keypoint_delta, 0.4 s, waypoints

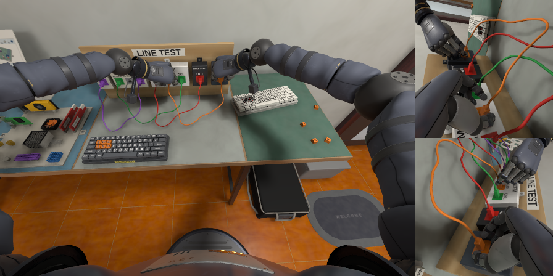R 56 411 604, -2 79 61, -100 0 -3, 14, tips 15 27 124, 16 67 125, 6 44 74, -10 40 66, -22 39 59. L -158 414 577, -3 77 64, -100 0 -5, 14, tips 15 -27 124, 15 -67 125, 6 -44 74, -10 -40 66, -21 -39 60. Base. Head 0 54. Camera 533, 0 81 59, 100 0 0

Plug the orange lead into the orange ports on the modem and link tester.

R507454478511500500490500499t500493500i500507500m500500500r500500500l500500500 L496454478488500498511500500t500508500i500493500m500500500r500500499l500500500 B500500500
